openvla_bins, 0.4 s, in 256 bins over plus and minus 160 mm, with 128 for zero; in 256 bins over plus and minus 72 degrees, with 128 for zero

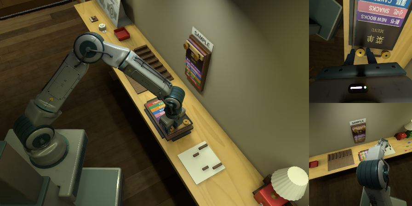R 76 117 1094, 0 61 79, 75 -52 40, 35. Base. Camera 984, -1 -61 -79

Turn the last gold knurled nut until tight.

128 128 128 128 131 132 0 128 128 128
